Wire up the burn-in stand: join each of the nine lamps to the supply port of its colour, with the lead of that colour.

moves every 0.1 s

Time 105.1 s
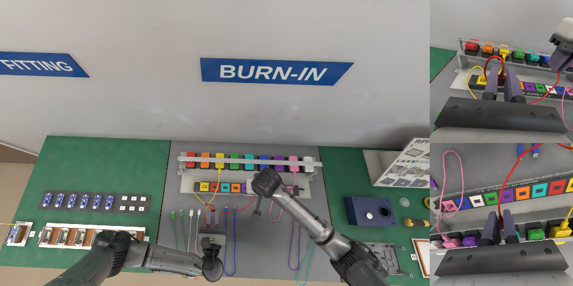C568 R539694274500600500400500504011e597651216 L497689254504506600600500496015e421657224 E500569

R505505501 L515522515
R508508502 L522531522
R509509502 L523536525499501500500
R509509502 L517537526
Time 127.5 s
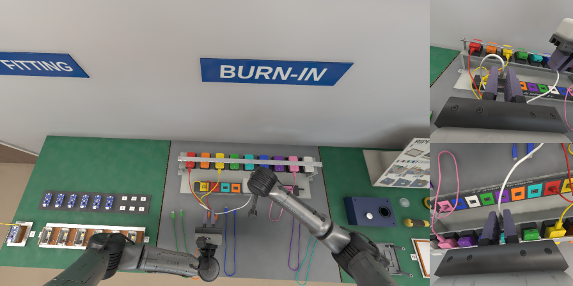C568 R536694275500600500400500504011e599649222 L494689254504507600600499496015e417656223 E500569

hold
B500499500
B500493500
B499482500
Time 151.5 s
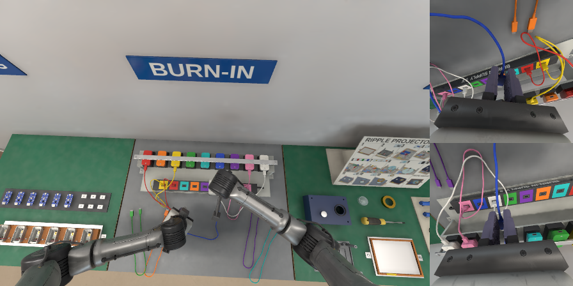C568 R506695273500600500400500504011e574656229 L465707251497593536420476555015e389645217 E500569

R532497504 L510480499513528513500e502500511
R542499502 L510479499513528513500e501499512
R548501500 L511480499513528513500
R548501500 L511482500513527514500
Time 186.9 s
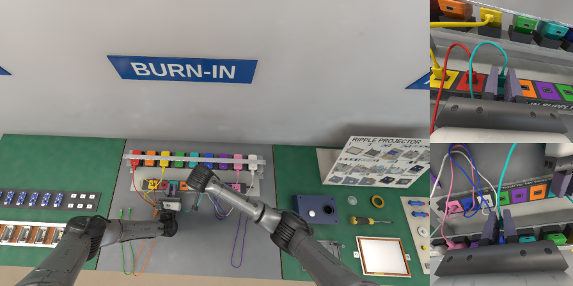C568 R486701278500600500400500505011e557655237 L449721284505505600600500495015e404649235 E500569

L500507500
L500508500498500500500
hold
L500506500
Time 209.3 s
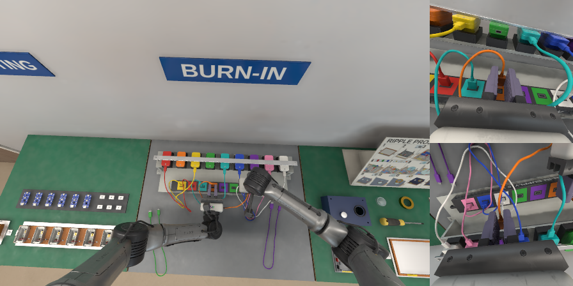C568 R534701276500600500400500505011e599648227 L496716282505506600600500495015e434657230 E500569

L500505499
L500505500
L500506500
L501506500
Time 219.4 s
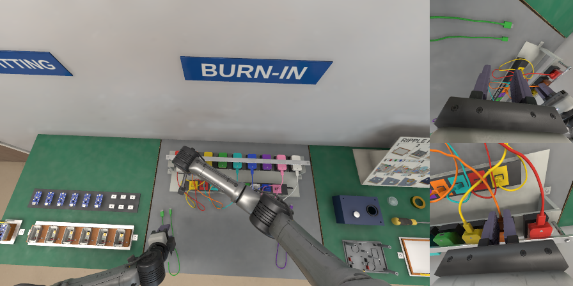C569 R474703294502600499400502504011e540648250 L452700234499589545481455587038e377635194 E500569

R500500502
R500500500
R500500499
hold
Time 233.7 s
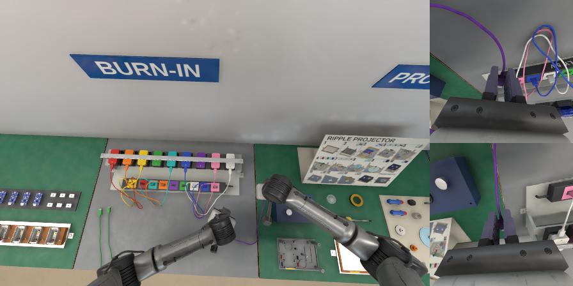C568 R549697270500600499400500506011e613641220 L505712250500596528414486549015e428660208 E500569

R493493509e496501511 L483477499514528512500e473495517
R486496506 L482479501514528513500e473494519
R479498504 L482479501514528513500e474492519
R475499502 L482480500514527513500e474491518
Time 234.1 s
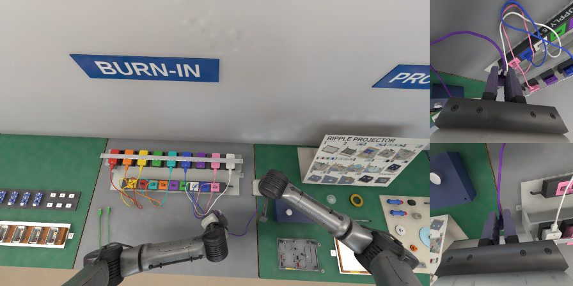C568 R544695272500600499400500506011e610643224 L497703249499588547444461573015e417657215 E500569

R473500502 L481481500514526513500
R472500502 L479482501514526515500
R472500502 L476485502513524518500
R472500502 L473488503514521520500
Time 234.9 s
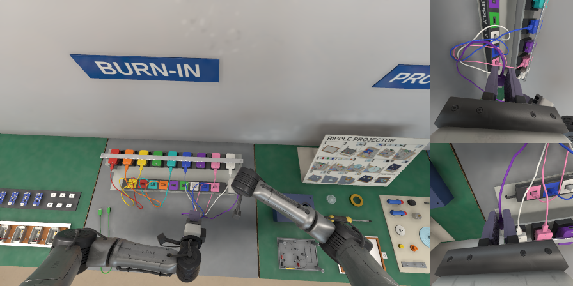C568 R521695274500600499400500506011e590651231 L477692251499563577525425562015e398648227 E500569

R472500502 L470491503514519523500
R473500502 L472493503514519523500
R473500502 L474495504514516525500
R473500502 L476498505514513526500
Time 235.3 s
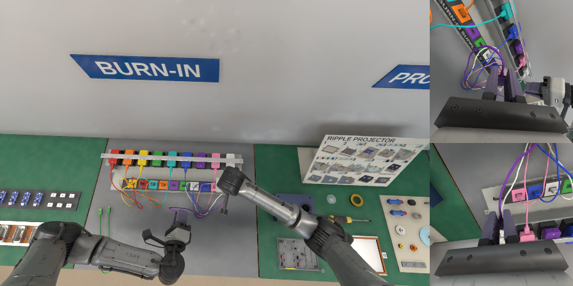C568 R510695275500600499400500506011e580653234 L465689252502547588563431535015e389641232 E500569

R473500502 L478500505514510528500e492496497
R472499502 L479501505514509529500e493498492
R472499502 L480502504514508529500e492499486
R473500502 L480502504515508528500e493498491
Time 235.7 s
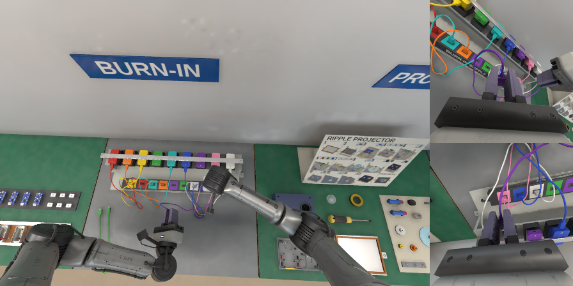C568 R499695276500600499400500506011e570655236 L456689255500528596590457513015e386640229 E500569

R476502502 L481502504514508528500e494497495
R480504502 L483504506514508527500e494497493
R488508503 L488512511511506522500e499501495
R495512502 L495522516507504515500
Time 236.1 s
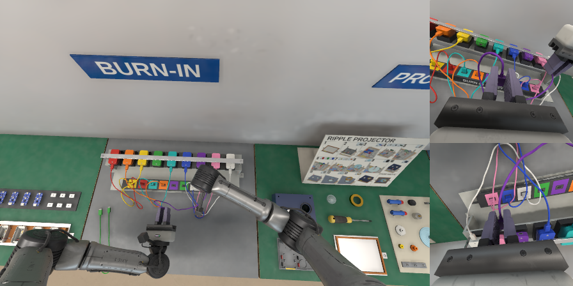C568 R490696277500600499400500506011e562655238 L449691257503510599600492498015e384639227 E500569

R499513503 L504532524504502508500
R500511503 L508538528
R500507501 L508539529
L506536528499500500500
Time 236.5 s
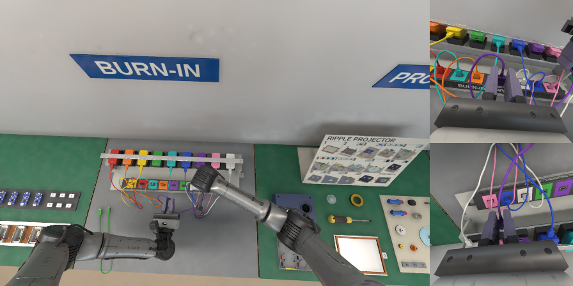C568 R490701278500600499400500506011e561655238 L451705268504506600600499496015e393644229 E500569

L503529529
L501521530
L499512530e512501514
L497505528
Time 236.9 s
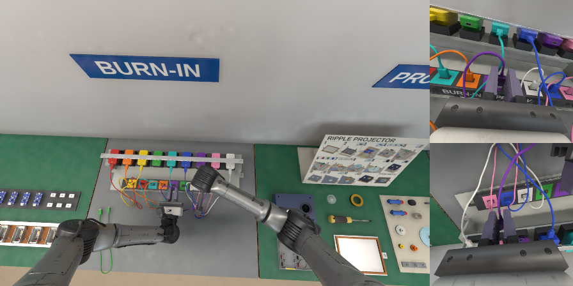C568 R490701277500600499400500506011e562655238 L452715280504506600600499496015e400647234 E500569

L493502517
L490502505
hold
L497500498
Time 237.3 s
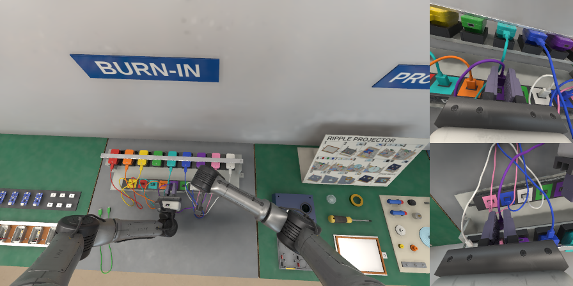C568 R490701277500600499400500506011e562655238 L449716284504507600600499496015e400646235 E500569

R500500501
hold
hold
hold
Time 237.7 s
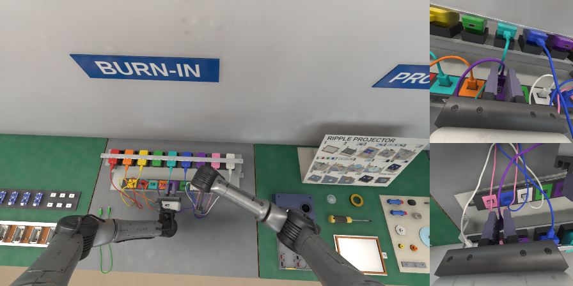C568 R490701278500600499400500506011e561655238 L449715284504507600600499496015e399646235 E500569

L500502500500500501500
L499504500500501501500
L500505500
L500505500
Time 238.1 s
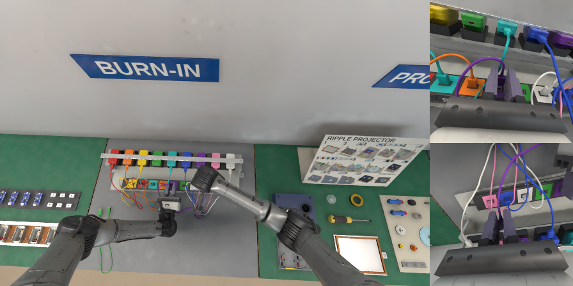C568 R490701278500600499400500506011e561655238 L449717284505507600600500495015e400647235 E500569

L500505500
L500506500
L500505501
L500504501
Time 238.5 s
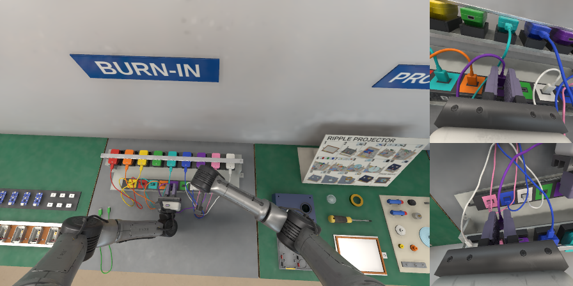C568 R490701278500600499400500506011e561655238 L449719284505506600600500495015e402648235 E500569

L500503500
hold
hold
L500505501
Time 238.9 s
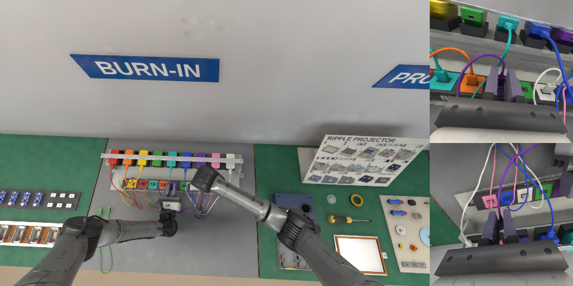C568 R490701278500600499400500506011e561655238 L449719284505506600600500495015e402648234 E500569

L500508501
L500509501
L500507501
L500507501
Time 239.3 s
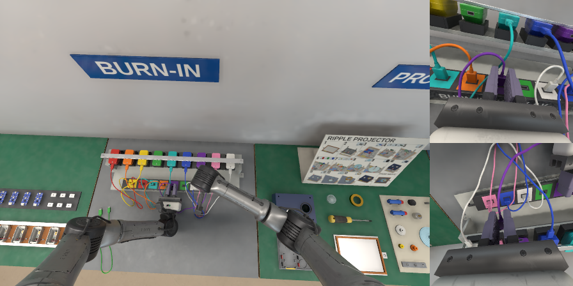C568 R490701278500600499400500506011e562655238 L449720284505505600600500495015e404649234 E500569

L500508501
hold
L500507500
L500505500
L500502500
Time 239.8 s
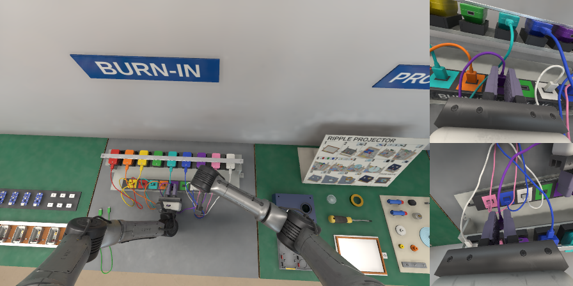C568 R490701278500600499400500506011e561655238 L449721284505505600600500495015e404649234 E500569

L500500500
L500499500
hold
hold
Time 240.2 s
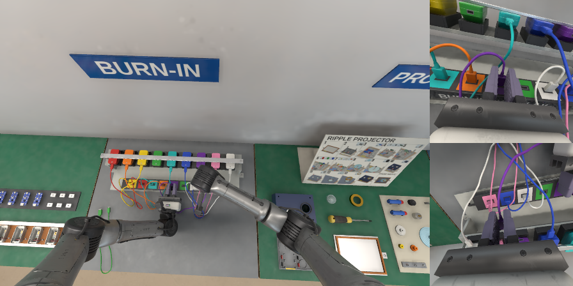C568 R490701278500600499400500506011e561655238 L449720284505507600600500495015e403648234 E500569

L500499500500500500511
L500500500
hold
hold
hold
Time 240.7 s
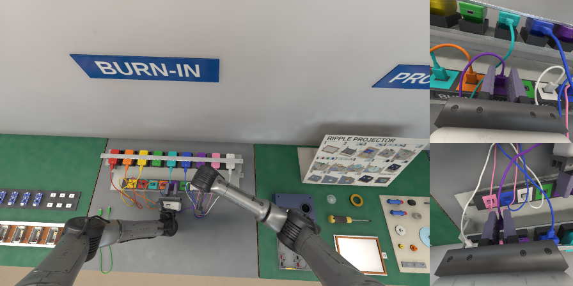C568 R490701278500600499400500506011e561655238 L449720284505507600600500495026e403648234 E500569

hold
hold
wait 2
L499499490497500501500
L499497479494500501500
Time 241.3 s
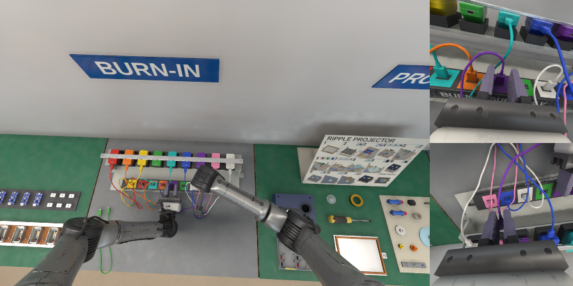C568 R490701278500600499400500506011e561655238 L449720282505509599600501495026e402648234 E500569

L498492466490500500500e477491493
L498486460488500500500
L497478456486500500500
L498472452485500501500
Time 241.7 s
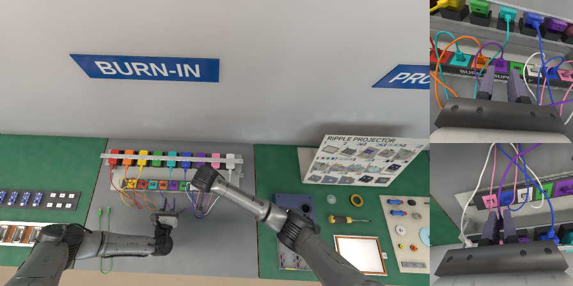C568 R490701278500600499400500506011e561655238 L448713265505527596600500495026e391643230 E500569

L498467452486500500500
R498499500 L497466455486499499512e472482487
R490495501500499499500 L493472463487496494500e476483489
R480492504 L489480472488492488500e480485489
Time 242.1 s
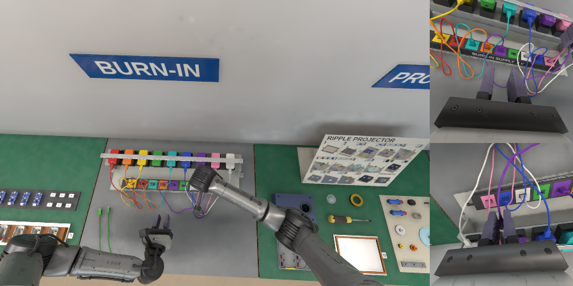C568 R488699278500600499400500505011e560655239 L446701248503546589600494499028e379636224 E500569

R479496509 L484490483489486481500
R485503514501499500500 L482497490488482477500
R494509518 L481501494488480475500
R499511520 L481501494488480474500
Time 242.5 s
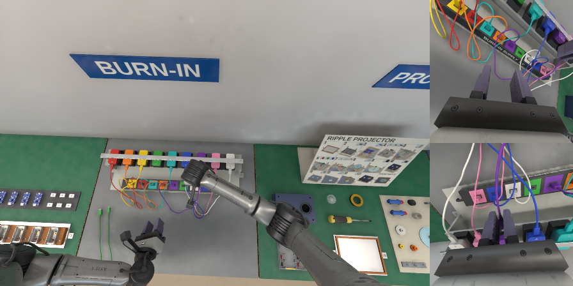C568 R482701284501600500400501504011e553653243 L439699243499560580590465527038e372630219 E500569

R500509518 L480501494488480474500
R500506514 L482501494489481476500
R500503508 L489501496493487484500
L496500498
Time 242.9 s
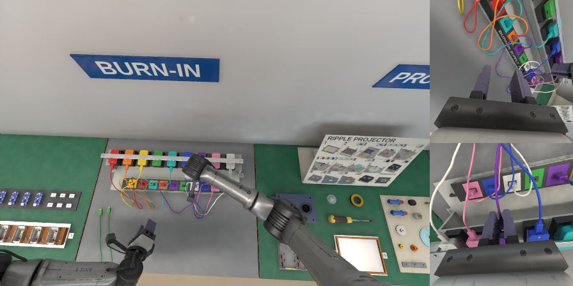C568 R482703289500600500400501504011e551652245 L433700241501570572569447550038e365622216 E500569

R501500500
hold
hold
hold
R500500503499501500500
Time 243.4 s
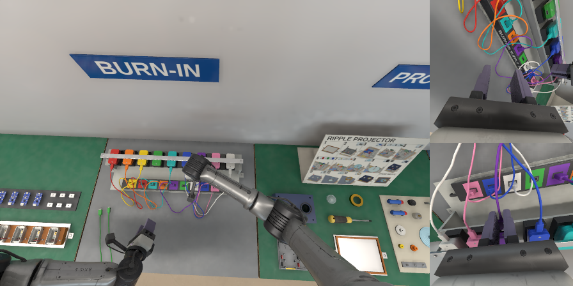C568 R483703289501600500400501504011e551652245 L433700241501569572569447550038e365622216 E500569

R500500506
R500500507
R500500506e500496506
R500500505
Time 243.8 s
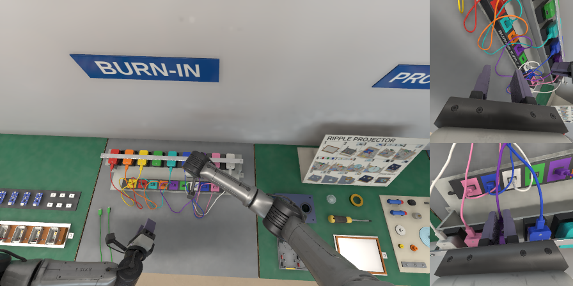C568 R482704291501600499400501505011e551651247 L433700241501569572569447550038e365622216 E500569

R500500506
R500500507
R500500510
R501500512
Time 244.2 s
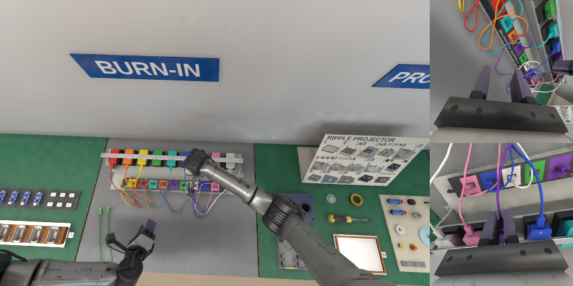C569 R482704293501600498400501505011e550650249 L433700241501570572569448550038e365622216 E500569

R501500514 L500500502
R501501515
R501501515
hold
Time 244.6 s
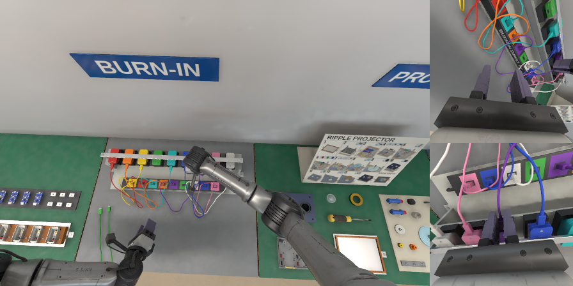C569 R483704294501600497400501504011e549649250 L433700241501570572569448550038e365622216 E500569

hold
R500500507
R500500504
R500500501
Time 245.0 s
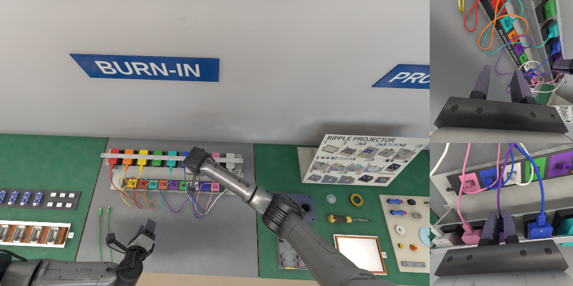C568 R483704294501600498400501504011e550650249 L433700241501569572569447550038e365622216 E500569

R500500499
R500500498
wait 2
R500500499500500500511
hold
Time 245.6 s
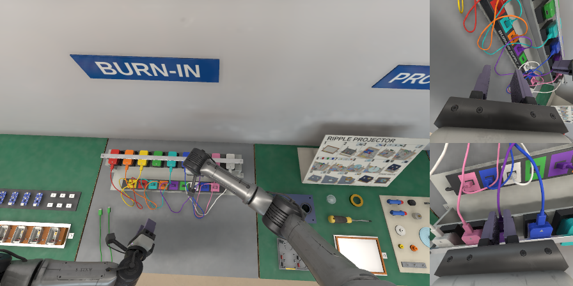C568 R483704294500600499400500504011e550650249 L433700241501569572569447550038e365622216 E500569

hold
hold
R500500500
hold
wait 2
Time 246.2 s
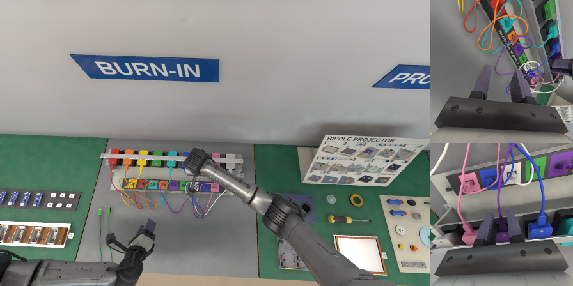C568 R483704294501600499400501504022e550650249 L433700241501569572569447550038e365622216 E500569

R500491497 L493500497495491491500
R499482492 L485500495491482482500e488484498
R498476480 L481500494489476479500
R497478469499499500500 L482501494489473480500
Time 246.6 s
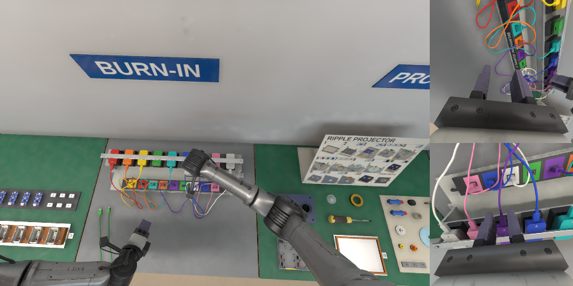C568 R482697290500600500400500504022e552651247 L428700240501576565546442568038e361617215 E500569

R495487459499497500500 L483501493489472482500
R491498454500495500500e503508481 L482501493489471483500
R488506452500493500500 L482500493489472483500
R487510452500492500500 L483500494488472483500
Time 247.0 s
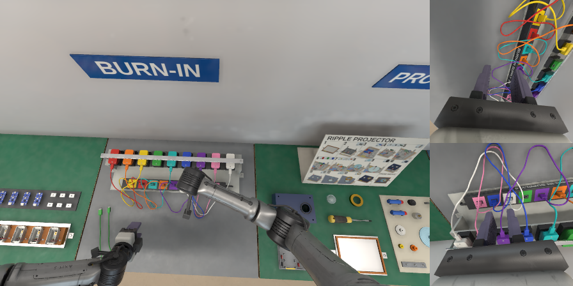C568 R479695272500600499400500498022e553654240 L421700237497586552500448586038e357611213 E500569

R487511451500492500500 L484500494488472483500
R487511453500492500500 L485500494489471484500
R489510458500493500500 L488501494489470487500
R491508466500494500500 L492501496489469489500
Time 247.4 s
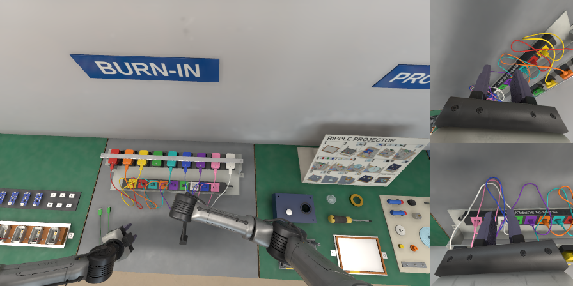C568 R474700253500600500401500487022e552657230 L415700234499593536454468583038e354604211 E500569

R495504479 L496501498490469492500
L498500498490468494500e500500505
R500500500 L500500498489468494500
L500500498489467494500
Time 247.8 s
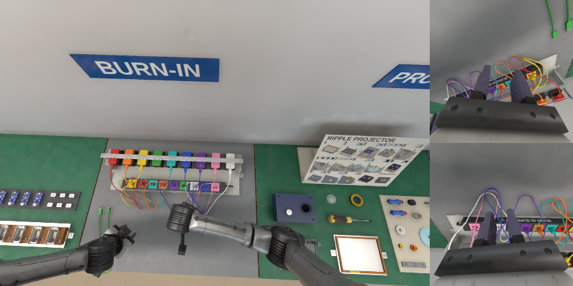C568 R473700248500600500401500484022e551658227 L414700234496598521419485557038e354603212 E500569

L500501497489467495500
L500501497489468495500
L501500499491472495500
L500500499492477496500
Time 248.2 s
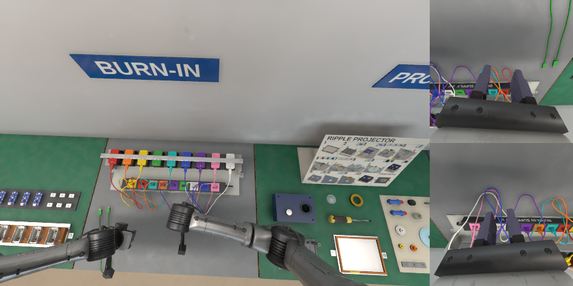C568 R473700248500600500401500484022e551658228 L414701233498600504401498517038e354603213 E500569

L500500498495486498500
hold
hold
hold
B501502500
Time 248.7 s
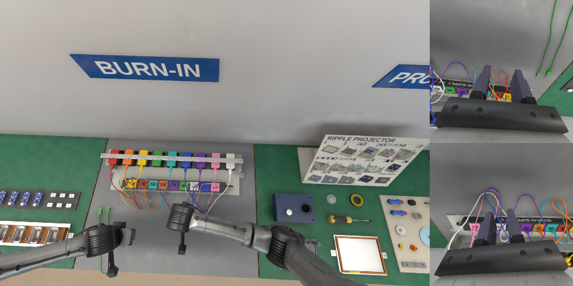C568 R472700248500600500401500484022e551658228 L414700232500600500400500504038e354603213 E500569

B501509500
B501519500
B501530500
B501540500
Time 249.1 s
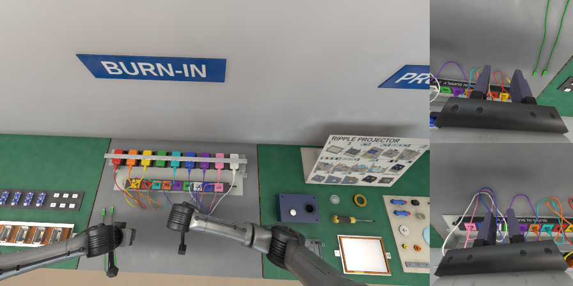C568 R473701248500600500401500484022e551658228 L414701232500600500400500505038e353603213 E500569

B502549500
B503557500
B503563501
B503567501
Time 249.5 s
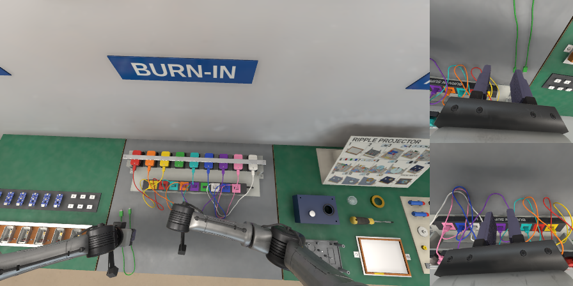C568 R473700248500600500401500484022e551658228 L414701232500600500400500505038e354603213 E500569

B503571500
L500500501 B503572500
B503572500
B503570500
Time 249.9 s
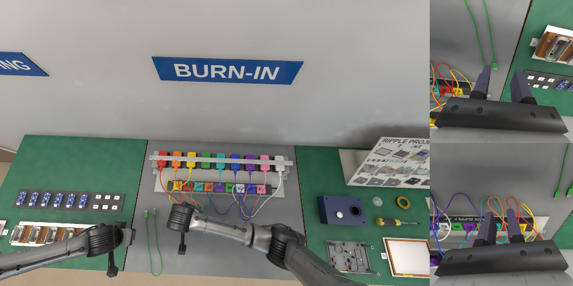C568 R472700248500600500401500484022e551658228 L414701232500600500400500505038e354603213 E500569

B503568500
B503563501
B502557501
B502550500
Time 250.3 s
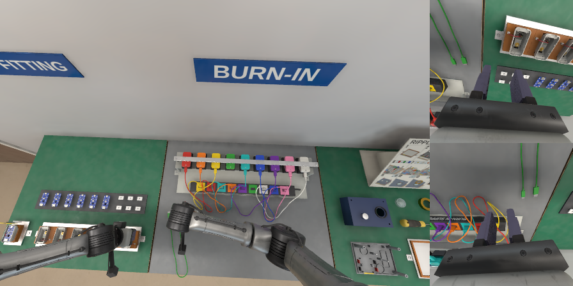C568 R472700248500600500401500484022e551658228 L414700232500600500400500505038e354603213 E500569

B502541500
B502532500
B501522500
B500512500
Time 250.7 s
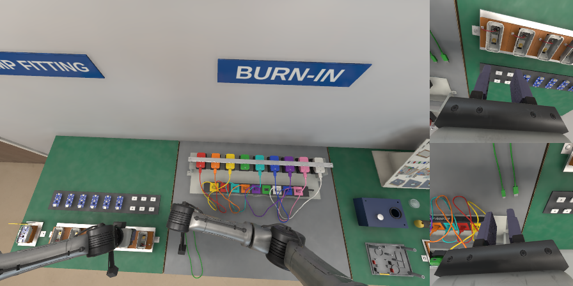C568 R472700248500600500401500484022e551658228 L414700232500600500400500505038e354603213 E500569

hold
hold
hold
hold
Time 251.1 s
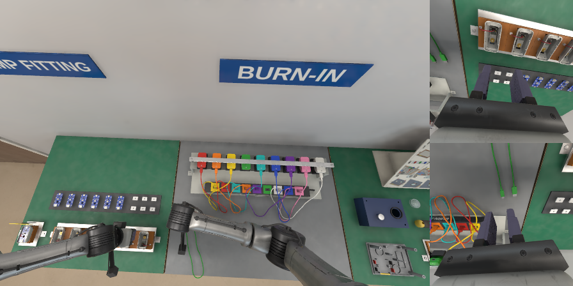C568 R473701248500600500401500484022e551658228 L414701232500600500400500505038e354603213 E500569

hold
hold
R500502500500500500512
R500513500
